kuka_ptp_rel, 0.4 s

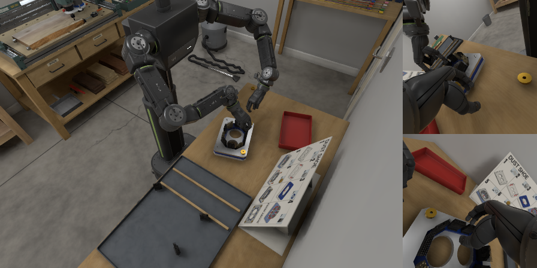R joints 54 22 -88 101 17 -81 87, 480 -5 952, 0 0 -100, 100 -2 0, 33, tips 12 16 104, 20 62 105, 5 62 105, -9 33 55, -19 34 49. L joints 68 47 -104 88 117 -44 -80, 446 162 921, 0 0 -100, 17 99 0, 33, tips 12 -16 104, 19 -62 106, 5 -62 105, -8 -34 56, -18 -33 50. Torso joints 885. Base. Camera 823 -736 1873, -41 48 -78, 80 59 -5

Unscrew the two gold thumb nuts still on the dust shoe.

R: PTP_REL {A1 10.90, A2 2.97, A3 -12.22, A4 -7.64, A5 8.79, A6 6.25, A7 12.91}
R: GRIP(33.3)
L: PTP_REL {A1 1.02, A2 -14.14, A3 1.85, A4 -14.80, A5 2.29, A6 -13.22, A7 -12.30}
L: GRIP(33.2)
